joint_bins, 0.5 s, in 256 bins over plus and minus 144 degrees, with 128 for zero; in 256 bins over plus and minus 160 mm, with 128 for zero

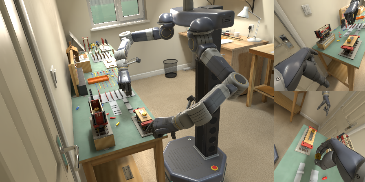R joints 26 83 -97 90 94 -47 -19, 460 32 156, 0 0 -100, 20 98 0, 17, tips 14 30 124, 23 62 126, 6 61 125, -10 43 56, -22 41 51. L joints 87 62 -72 60 111 -82 -62, 436 471 142, 4 -39 -92, -84 49 -25, 72, tips 15 12 123, 15 -106 123, 6 -43 75, -10 -40 66, -21 -39 60. Torso joints 614. Base. Camera 692 1175 719, -22 -87 -43, -95 29 -11

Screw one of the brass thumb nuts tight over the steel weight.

114 129 127 124 121 131 141 5 128 128 128 128 128 128 128 128 128 128 128 128 128 128 128 128 128 128 128 128 128 128 192 128 128 128 128 128 128 128 128 128 128 128 128 128 128 128 127 128 128 128
